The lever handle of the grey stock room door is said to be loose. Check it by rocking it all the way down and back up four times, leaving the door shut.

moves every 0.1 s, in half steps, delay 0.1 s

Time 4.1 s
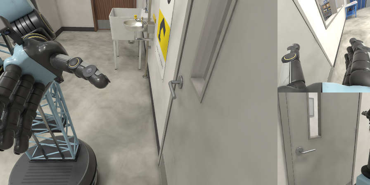C539 R467550300548517414417541462153t500408676i530590678m500590678r470590678e371442377

hold
R501502504t500503500i500497500m500497500r500497500
R505504511503498500500t500507500i500493500m500493500r500493500
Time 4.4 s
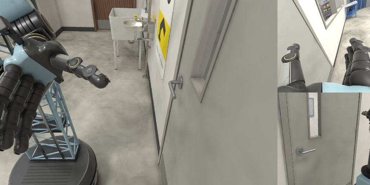C539 R467550300548517414417541462153t500408676i530590678m500590678r470590678e372442377

R512508523507498500500t500510500i500490500m500490500r500490500
R517514537512496499500t500511500i500489500m500489500r500489500
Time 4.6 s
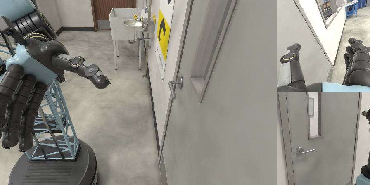C539 R468551302549519415418542462146t500414677i530583679m500583679r470583679e371441378

R526520553516494501500t500509499i500490499m500490499r500490499
R534526567521494502500t500508499i500490499m500490499r500490499
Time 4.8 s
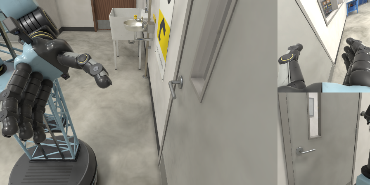C539 R471554308551524417418544462133t500420677i530576679m500576679r470576679e371441379

R540530579524492502500t500506500i500489500m500489500r500489500
R546534588526490501500t500506500i500489500m500489500r500489500
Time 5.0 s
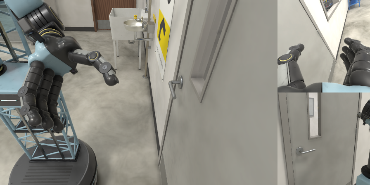C539 R475557316553531421419547464123t500424676i530570678m500570678r470570678e371441380

R547536589527490500500t500507500i500489500m500489500r500489500
R547538592530490500500t500508500i500489500m500489500r500489500
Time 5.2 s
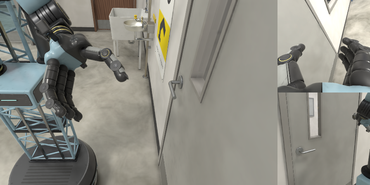C539 R480561326555538426420550466113t500428676i530563678m500563678r470563678e372441381

R547538592528490502500t500509499i500488500m500488500r500488500
R549538591528488502500t500509499i500488500m500488500r500488500
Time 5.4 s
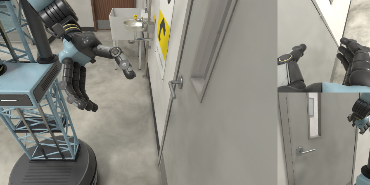C539 R485565336558546432421554469102t500432676i530557678m500557678r470557678e374442381

R550540590528488502500t500509500i500488500m500488500r500488500
R550538590530490500500t500510500i500488500m500488500r500488500
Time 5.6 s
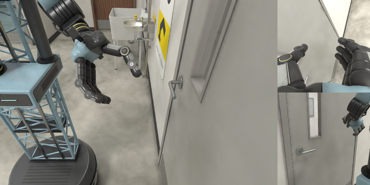C539 R490570346560553440422556472089t500437676i530550678m500550678r470550678e377442381

R550540590530490500500t500510500i500489500m500489500r500489500
R549540588528488502500t500511500i500495500m500495500r500495500
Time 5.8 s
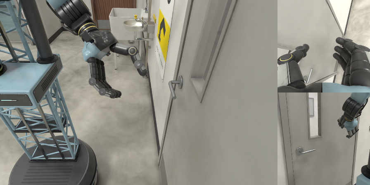C539 R496574357562559447423559476077t500442676i530543678m500543678r470543678e381443380

R551542587528488502500t500510500i500496500m500496500r500496500
R551542587528488502500t500511500
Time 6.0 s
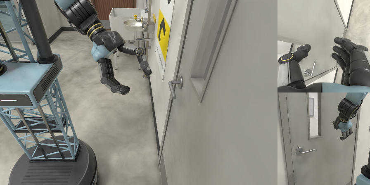C539 R501579366563564456424561479069t500448676i530541678m500541678r470541678e386445379

R552544586530488500500t500511500e550518491
R553546583530488500500t500505500i500496500m500496500r500496500
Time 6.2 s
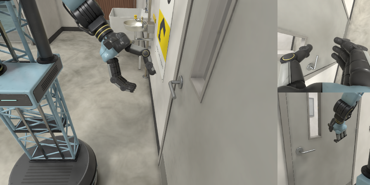C539 R507584376564568465424563483062t500454676i530539678m500539678r470539678e392447378

R553546583528490502500t500501500i500499500m500499500r500499500
R555546579528490502500t500502500
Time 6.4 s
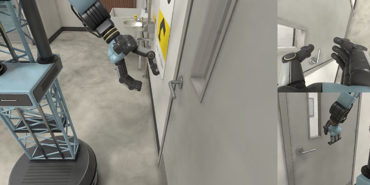C539 R512589385565572475424564487058t500456676i530538678m500538678r470538678e398449377

R554548572527490500500t500504500i500499500m500499500r500499500
R549546561524490500500t500503500i500501500m500501500r500501500
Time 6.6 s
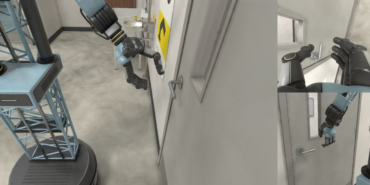C539 R518594394565574484424564491058t500457676i530538678m500538678r470538678e406453374

R545542552522490499500
R539538541519492499500
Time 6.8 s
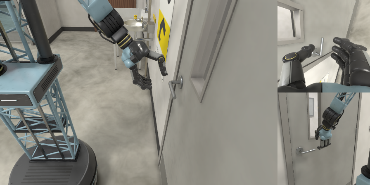C539 R523599400565575492424565493056t500459676i530538678m500538678r470538678e412457371

R534532530516494498500
R527528517512494499500
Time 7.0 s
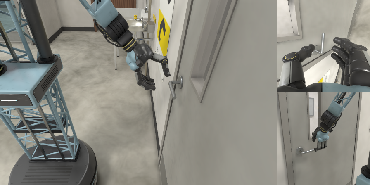C539 R527602404566575497425565496057t500459676i530538678m500538678r470538678e418461368

R520520508509496499500
R514514502507498500500
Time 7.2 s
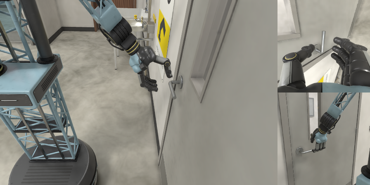C539 R529605405566575501425566497057t500459676i530538678m500538678r470538678e421464365

R507508500
hold
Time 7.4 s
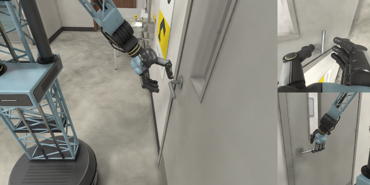C539 R530606405565576502425566498057t500459676i530538678m500538678r470538678e422465363

hold
hold
R510512500t500502500i500498500m500498500r500498500
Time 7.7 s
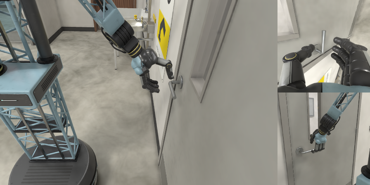C539 R530606405566575502425566498057t500459676i530538678m500538678r470538678e422465363

R521524502t500505500i500495500m500495500r500495500
R534538503t500505500
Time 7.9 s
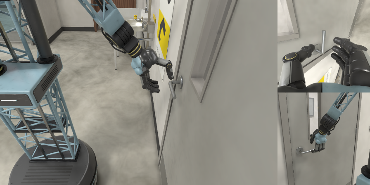C539 R532608405566575502425566498056t500459676i530538678m500538678r470538678e425467362

R537542503t500505500i500495500m500495500r500495500
R534538503t500506500i500495500m500495500r500495500e543536498
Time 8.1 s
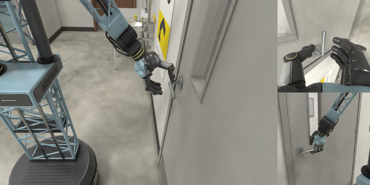C539 R536612405565576502424565498049t500462676i530534678m500534678r470534678e430472361

R527530500t500506500i500495500m500495500r500495500e533528501
R518520501t500506500i500495500m500495500r500495500e523522498
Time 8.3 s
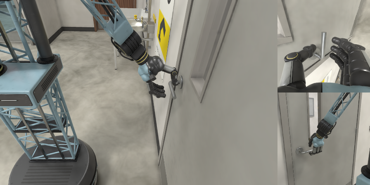C539 R539616406565576502424565498044t500465676i530532678m500532678r470532678e434475362

R510512500t500506500i500495500m500495500r500495500e512514496
Rt500506500i500495500m500495500r500495500e506508498
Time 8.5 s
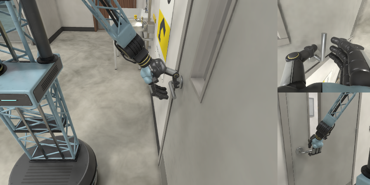C539 R541618406565576502424566498037t500468676i530529678m500529678r470529678e435476361

R500500500t500506500i500495500m500495500r500495500
Rt500506500i500495500m500495500r500495500
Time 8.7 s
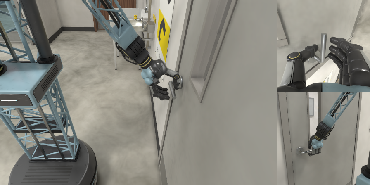C539 R541618406566575502425566498031t500472676i530526678m500526678r470526678e436477361

Rt500506500i500495500m500495500r500495500
Rt500506500i500495500m500495500r500495500
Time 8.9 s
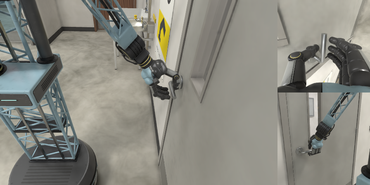C539 R541618406566575502425566498025t500475676i530523678m500523678r470523678e436477361

Rt500506500i500495500m500495500r500495500
Rt500505500i500495500m500495500r500495500
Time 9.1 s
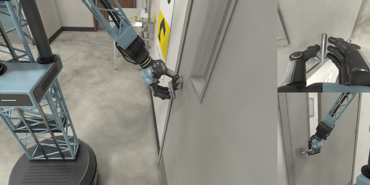C539 R541618406566575502425566498019t500478676i530520678m500520678r470520678e436477361

Rt500505500i500495500m500495500r500495500
Rt500505500i500495500m500495500r500495500
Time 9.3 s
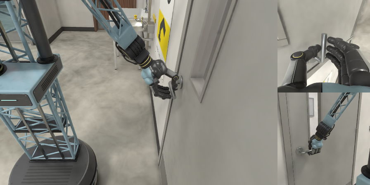C539 R541618406566575502425566498014t500481676i530517678m500517678r470517678e436477361

Rt500501500i500495500m500495500r500495500
Rt500504498i500498499m500498499r500498499
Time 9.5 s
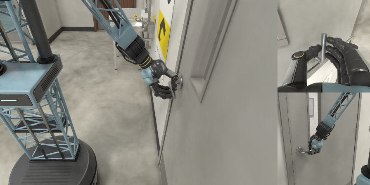C539 R541618406566575502425566498010t500482677i530515679m500515679r470515679e436477361

Rt500506498i500498499m500498499r500498499
hold
Rt500507498i500497499m500497499r500497499
R500502500t500506498
R500508500507502500500t500505498
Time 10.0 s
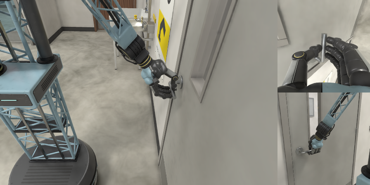C539 R541618406566575502425566498008t500484676i530515678m500515678r470515678e435477361

R499514498517502500500
R500524497526500501500e508538425
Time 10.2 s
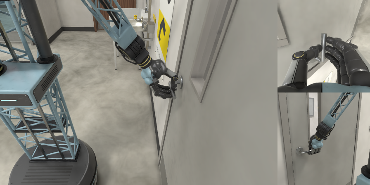C539 R541619406566575504425566501008t500484676i530514678m500515678r470515678e436478356

R500532500531498502500e510556401
R500536503536498501500e508576378
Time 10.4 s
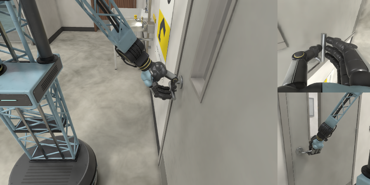C539 R541621405566575511425565507008t500483676i530514678m500514678r470514678e437483347

R499536506538498502500e507594366
R499536508538498502500
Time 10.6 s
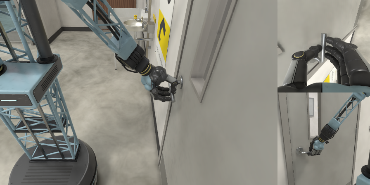C539 R541624405565573521424564515008t500483676i530514678m500514678r470514678e437492334

R498534511536498501500
R499534516536498501500
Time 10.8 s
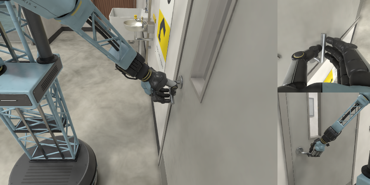C539 R541626406565570530424561524008t500482676i530513678m500514678r470513678e437502321

R499534518537498500500t500507498i500499500m500499500e493626399
R498534521537498500500e490626411
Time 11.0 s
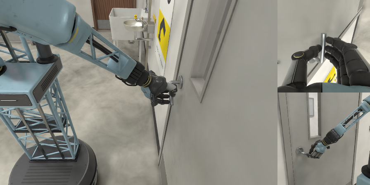C539 R541629407565566538424557531008t500482676i530513678m500513678r470513677e435514311

R499530523533498501500e489624424
R500524520526498501500e490608443
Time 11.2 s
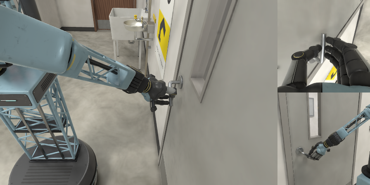C539 R541631408565560546424553538008t500482676i530513678m500513678r470513677e434526302

R499516518e495566469
R500516517506496501500e504534492
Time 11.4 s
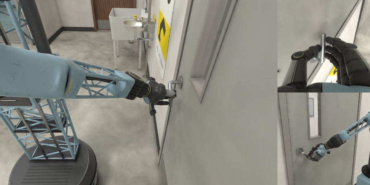C539 R541632408566556550425550543009t500481676i530513678m500513678r470513678e432532298

hold
hold
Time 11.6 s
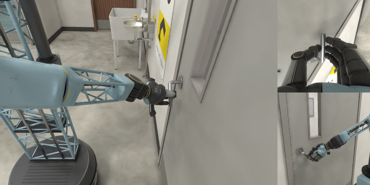C539 R541632408566555551425550543009t500481676i530513678m500513678r470513678e432533297

R501508514492498503500
R500502510482498503500
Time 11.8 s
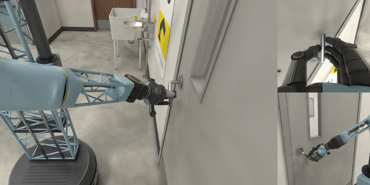C539 R541632408566555551425550543009t500481676i530513678m500513678r470513678e432531299

R502494506472498503500e525406568
R501484502467498502500e522394581
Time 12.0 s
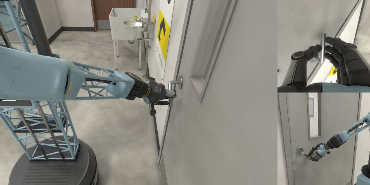C539 R541631407566559546425553538009t500481676i530513678m500513678r470513677e434522305

R502478499461498501500e520390592
R500474500460498502500m500498499e516392600
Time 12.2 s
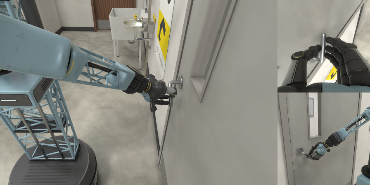C539 R541629406566565539425558531009t500482676i530513678m500513678r470513678e435511313

R501474502460498502500i500498499e513396607
R501474502458498501500
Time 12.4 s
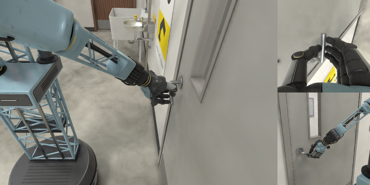C539 R541625406566570529425562522008t500482676i530513678m500513678r470514678e436501323

R501472504458500501500
R502470506461500501500
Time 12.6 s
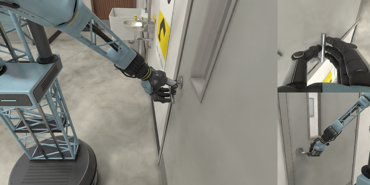C539 R541622405566573519425565512008t500482676i530513678m500513678r470514678e437490335

R502474506467500502500
R502482503476500500500
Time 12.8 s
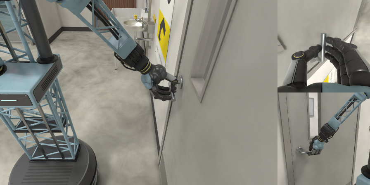C539 R541619406566575509425566504008t500483676i530513678m500514678r470514678e436483347

R501496502493502500500
R502510499508502501500e505522466
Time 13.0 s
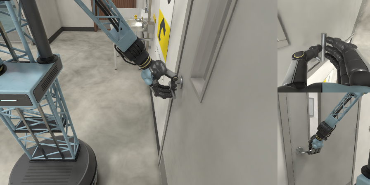C539 R541618406566575504425566499005t500485675i530514678m500514678r470514678e436481350

R502524496524500502500
R502536496536498501500t500503499r500497499
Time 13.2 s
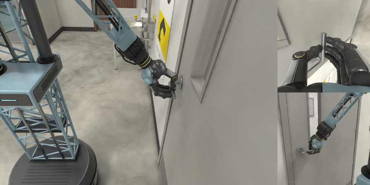C539 R541619406566575507425566503005t500485675i530513677m500513677r470514678e436485343

R500538500540498501500
R500538503540500501500
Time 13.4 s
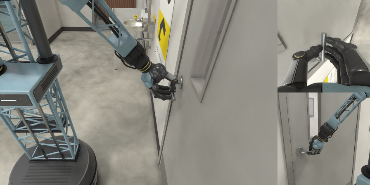C539 R541622405565574518424564512005t500485675i530513677m500513677r470513677e436494330

R500538507538500502500e498606392
R501540512540498501500e496606406
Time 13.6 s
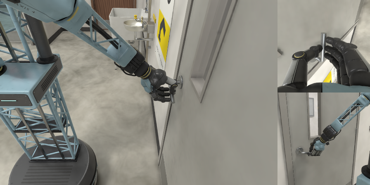C539 R541625406565571527424562521005t500484676i530512677m500512677r470512677e436504319

R501540514541498502500e495612415
R501540519541498502500e492626414
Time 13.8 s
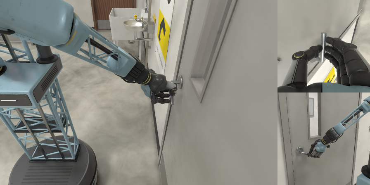C539 R541628406565566537424558530005t500484675i530512677m500512677r470512677e435514310

R500534520536498501500e490618428
R501528519527498500500e491602447
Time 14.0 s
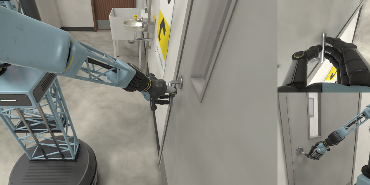C539 R541630407565561546424553537005t500484675i530512677m500512677r470512677e433526302

R502514513510498500500e500544483
R501506509491498501500t500506499r500501500e512478521
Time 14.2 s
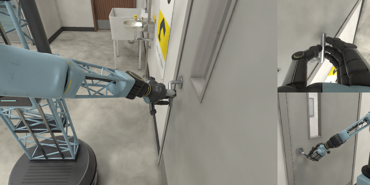C539 R541631408565556551424550542006t500483675i530512677m500512677r470512677e432531299

R504496505476498500500e523424555
R502486499466500500500e524394577
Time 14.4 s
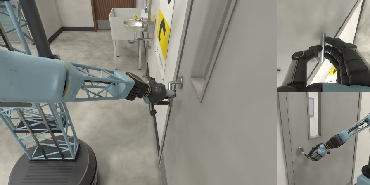C539 R541631408565559548424553539005t500484675i530512677m500512677r470512677e433524303

R502478499461500501500t500505499r500499500e521388591
R502478499460498502500e517394594
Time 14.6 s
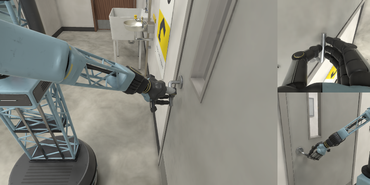C539 R541628406566564539425558532005t500484676i530512677m500512677r470513677e435512311

R503476500460498502500e514402598
R503474500458500501500e513402614
